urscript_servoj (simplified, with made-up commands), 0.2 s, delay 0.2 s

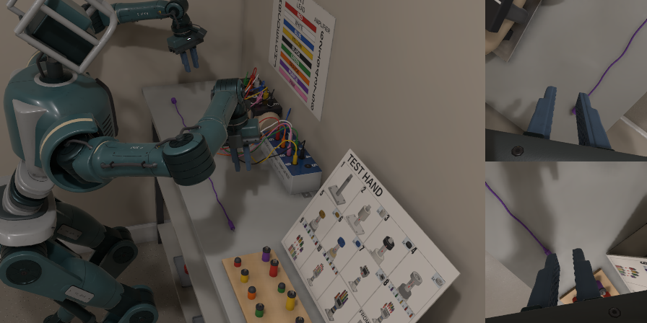R joints 124 52 -110 114 -81 89 -6, 436 -242 158, 17 -12 -98, 88 -43 21, 17. L joints 112 65 -96 99 -84 91 -38, 485 342 172, 22 -3 -98, -93 -30 -20, 24. Torso joints 255. Base. Camera -38 -1301 951, 34 76 -56, 93 -38 5
right: servoj([2.1672, 0.9057, -1.9255, 1.9843, -1.4052, 1.5593, -0.0983])
right: rq_move(215)
left: servoj([1.9620, 1.1290, -1.6755, 1.7308, -1.4644, 1.5912, -0.6606])
left: rq_move(199)
set_torso([0.255])
set_base([0.000, 0.000, 0.0000])

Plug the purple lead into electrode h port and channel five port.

right: servoj([2.1477, 0.8178, -2.0197, 2.0213, -1.4291, 1.6819, -0.1803])
left: servoj([1.9428, 1.1431, -1.7570, 1.8202, -1.6186, 1.7140, -0.7792])
